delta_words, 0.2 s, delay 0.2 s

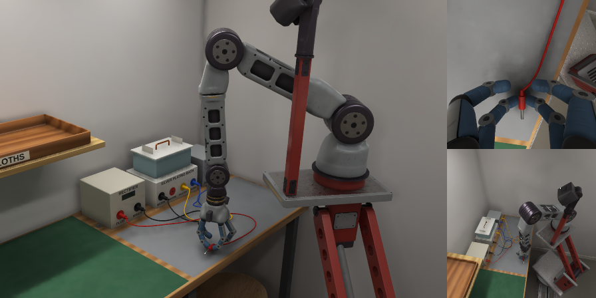R 8 836 1346, 0 100 0, 91 0 -41, 30, tips 18 -23 131, 18 23 131, -18 13 146, -18 -12 145. Base. Camera 861, 2 35 94, 100 -5 0

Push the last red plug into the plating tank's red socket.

R left 7 up 62 away 41 cw 15 close 1i500500500m500483493r500516493 B500500500
